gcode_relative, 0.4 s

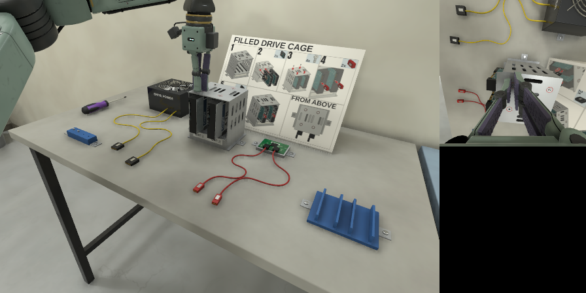R 795 -19 164, 0 0 -100, 100 1 0, 5. Base. Camera 202 -330 368, 80 32 -51, 40 -92 4

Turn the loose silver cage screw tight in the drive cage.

G91 G1 X4.3 Y-2.3 Z0.0 A0.1 B0.0 C-46.7 S5.3
